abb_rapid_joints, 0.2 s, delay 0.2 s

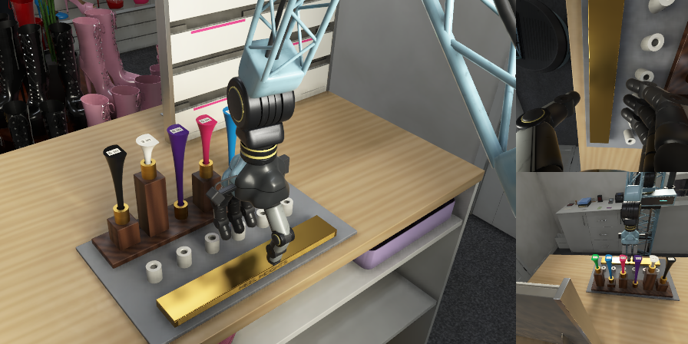R joints 3 41 -1 112 1 27 -13, 663 -41 83, -1 0 -100, 99 14 -1, 77, tips 0 -51 176, 30 49 178, 0 49 178, -30 49 178. Torso joints 666. Camera 34 353 736, 70 -44 -57, -51 -86 3
MoveAbsJ [3.1,41.2,-0.9,112.3,0.8,26.8,-12.7], vmax, fine, tool0;
g_MoveTo 77.0;
Set_thumb [0.0,-51.2,175.6];
Set_index [30.3,49.1,178.0];
Set_middle [0.0,49.1,178.0];
Set_ring [-30.3,49.1,178.2];
Set_torso [666.5];

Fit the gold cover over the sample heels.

MoveAbsJ [3.1,41.7,-0.9,112.4,0.8,25.9,-12.6], vmax, fine, tool0;
g_MoveTo 77.6;
Set_thumb [0.0,-51.7,175.6];
Set_index [30.3,49.8,177.9];
